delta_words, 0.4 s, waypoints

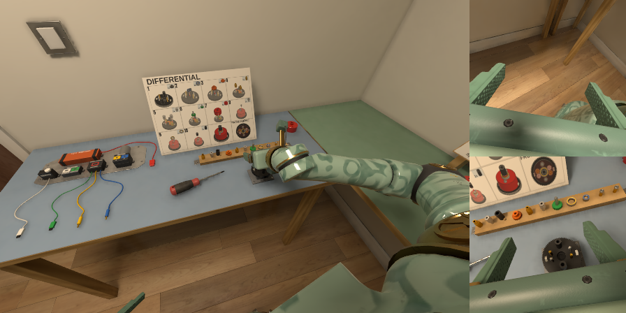R 86 409 424, -20 60 77, 97 1 25, 93. L -212 626 40, 45 52 73, 88 -9 -47, 110. Base. Camera 1324, 0 71 71, 100 0 0

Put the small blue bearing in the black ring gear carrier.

R right 67 down 56 away 116 tipaway 1 ccw 1 close 70 L right 0 B500500500
